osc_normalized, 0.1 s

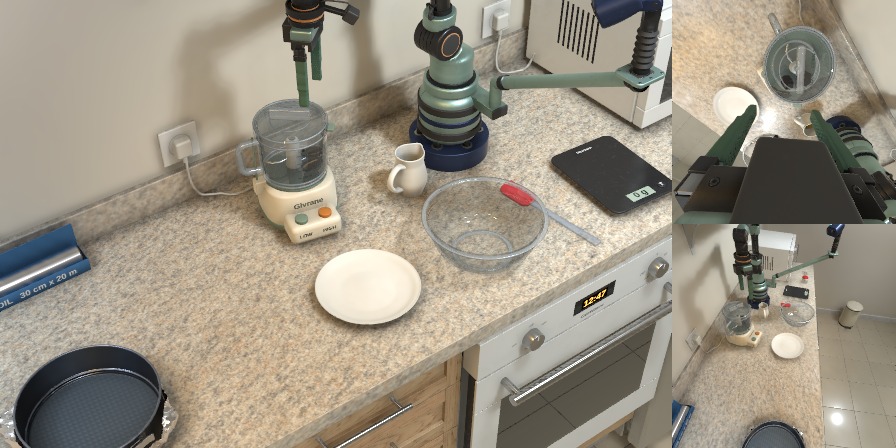R 358 30 1230, 1 0 -100, -73 -68 -1, 80. Camera 1105 1338 2212, -39 -64 -66, -84 55 -4

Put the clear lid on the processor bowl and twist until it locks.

[0.000, 0.000, 0.000, 0.000, 0.000, 0.000, -1.00]
